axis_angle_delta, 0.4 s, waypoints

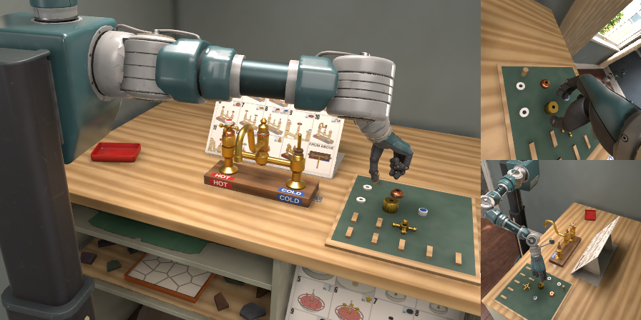R 443 -608 968, -1 0 -100, 60 -80 -1, 46, tips 15 16 124, 24 77 126, 7 77 125, -10 41 66, -22 40 59. Base. Camera -636 -498 1512, 87 22 -45, 25 -97 2

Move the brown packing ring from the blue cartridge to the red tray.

position: 1.5 14.0 7.4; rotation: 0.69 0.72 0.02 0.1; gripper: 4.6; thumb: 0.0 0.0 0.0; ring: 0.0 0.0 0.0; little: 0.1 -0.1 0.1
base: 0.0 0.0 0.0
